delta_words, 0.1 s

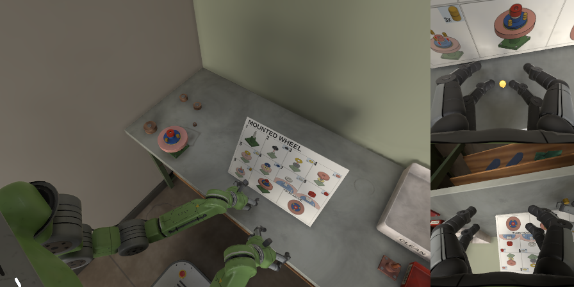R 122 896 174, 46 83 32, -62 5 78, 90, tips 19 -53 146, 18 53 146, -18 53 147, -18 -53 147. L 59 983 396, 48 79 39, 63 0 -77, 73, tips 18 44 146, 18 -45 147, -18 -21 147, -18 21 147. Base. Camera 1017, -7 82 57, 100 8 0

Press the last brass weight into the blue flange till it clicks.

R right 0t500500500i500501500m500500500r500501500 L down 3 tipaway 0 close 1t500500500i500500500m500499501r500501500 B500500500
